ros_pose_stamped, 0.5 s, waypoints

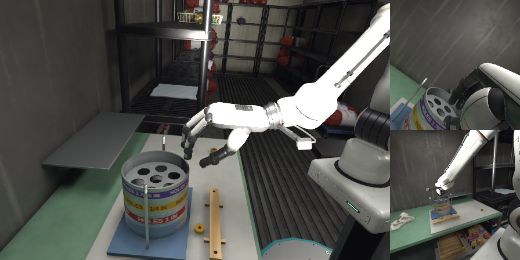R 674 38 255, 49 -18 -85, 82 -24 52, 24, tips 21 44 176, 30 89 178, 5 89 178, -17 90 173, -39 93 155. Base. Camera 817 531 571, -23 -87 -43, -97 23 6
pose: {position: {x: 0.6737, y: 0.0381, z: 0.2551}, orientation: {x: 0.775, y: 0.572, z: 0.148, w: 0.227}}
gripper: {position: 0.0243}
thumb: {thumb_x: 0.0210, thumb_y: 0.0436, thumb_z: 0.1762}
index: {index_x: 0.0297, index_y: 0.0891, index_z: 0.1781}
middle: {middle_x: 0.0053, middle_y: 0.0893, middle_z: 0.1782}
ring: {ring_x: -0.0175, ring_y: 0.0900, ring_z: 0.1725}
little: {little_x: -0.0390, little_y: 0.0931, little_z: 0.1550}
base: {forward: 0.0000, left: 0.0000, turn_left: 0.000}

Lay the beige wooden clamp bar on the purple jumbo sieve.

pose: {position: {x: 0.6738, y: 0.0380, z: 0.2551}, orientation: {x: 0.775, y: 0.572, z: 0.148, w: 0.227}}
gripper: {position: 0.1328}
thumb: {thumb_x: 0.0219, thumb_y: -0.0128, thumb_z: 0.1761}
index: {index_x: 0.0338, index_y: 0.1479, index_z: 0.1773}
middle: {middle_x: 0.0089, middle_y: 0.1429, middle_z: 0.1796}
ring: {ring_x: -0.0142, ring_y: 0.0555, ring_z: 0.1024}
little: {little_x: -0.0290, little_y: 0.0535, little_z: 0.1001}
base: {forward: -0.0002, left: -0.0001, turn_left: 0.000}
